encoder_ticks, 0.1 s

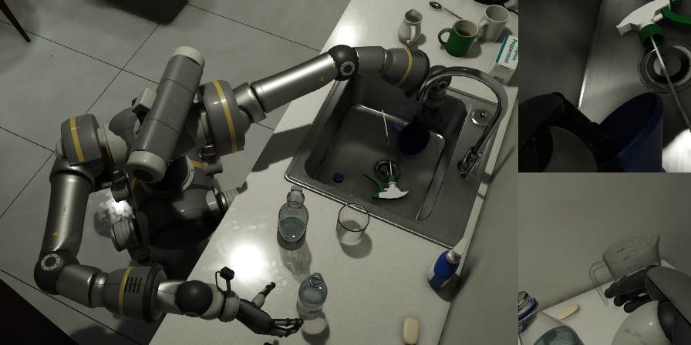R joints 135 20 -90 84 -81 26 -108, 750 163 1080, -23 85 -47, 96 26 0, 81, tips 13 -11 103, 18 89 104, 3 90 105, -10 90 102, -24 88 86. L joints 53 108 -81 46 -18 65 105, 273 790 850, -45 -6 -89, -89 -6 45, 2, tips 12 -28 105, 20 -41 105, 6 -44 105, -9 -36 47, -18 -35 43. Torso joints 109. Camera 1069 -4 2229, -49 16 -86, 32 95 0
3578,2277,1026,3007,1123,2344,815,81,13,-11,103,18,89,104,3,90,105,-10,90,102,-24,88,86,2655,3278,1122,2567,1849,2784,3246,2,12,-28,105,20,-41,105,6,-44,105,-9,-36,47,-18,-35,43,109

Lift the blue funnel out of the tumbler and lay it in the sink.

3578,2277,1026,3007,1123,2344,815,81,13,-10,103,18,88,104,3,90,105,-10,90,102,-24,87,86,2655,3278,1122,2567,1849,2784,3246,7,13,-25,104,21,-48,106,6,-48,105,-9,-35,47,-18,-35,43,109
